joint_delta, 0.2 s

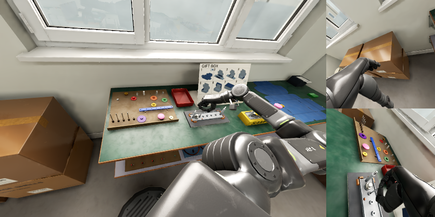R joints 114 130 -108 100 113 -59 -57, 228 -598 80, 8 2 -100, 95 30 8, 0, tips 18 38 106, 19 52 108, 7 45 63, -10 42 56, -22 42 51. L joints 110 66 -84 128 72 -83 63, 450 241 248, 0 0 -100, -100 0 0, 96, tips 15 12 123, 21 -106 124, 4 -106 125, -13 -107 122, -28 -104 102. Torso joints 197. Base. Head -46 41. Camera 119 -61 561, 43 -54 -73, -71 -70 10

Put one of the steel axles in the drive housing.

R501500495499500503498500t502514491i503487491m500499501r500500501l501500500 B500500500
